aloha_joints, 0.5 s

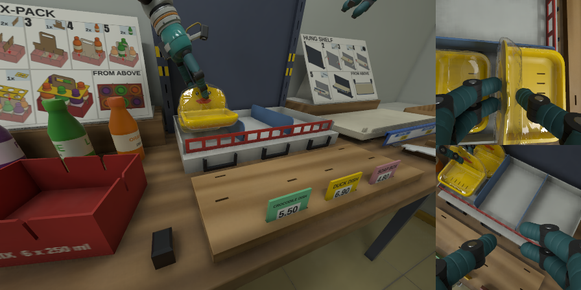R joints 8 96 44 113 -70 83 -92, 433 -370 291, 46 32 -83, 57 -82 0, 23, tips 0 -20 145, 12 19 146, -12 20 146. L joints 112 18 -71 41 -68 81 -133, 580 -119 130, -14 -42 -90, -99 1 15, 14, tips 0 16 146, 12 -15 147, -12 -16 147. Torso joints 430. Base. Head -19 26. Camera 190 -29 175, 85 -29 -44, -32 -95 0
[1.952, 0.314, -1.241, 0.713, -1.187, 1.407, -2.329, 0.11, 0.000, 0.016, 0.146, 0.012, -0.015, 0.147, -0.012, -0.016, 0.147, 0.139, 1.669, 0.772, 1.972, -1.224, 1.440, -1.613, 0.18, 0.000, -0.020, 0.145, 0.012, 0.019, 0.146, -0.012, 0.020, 0.146, 0.430, 0.000, 0.000, 0.000, -0.324, 0.456]

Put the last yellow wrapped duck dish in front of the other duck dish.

[1.886, 0.294, -1.259, 0.712, -1.213, 1.349, -2.355, 0.00, 0.000, 0.004, 0.141, 0.012, -0.007, 0.144, -0.012, -0.006, 0.143, 0.139, 1.669, 0.773, 1.973, -1.224, 1.441, -1.612, 0.19, 0.000, -0.021, 0.145, 0.012, 0.020, 0.146, -0.012, 0.020, 0.146, 0.430, 0.000, 0.000, 0.000, -0.324, 0.456]
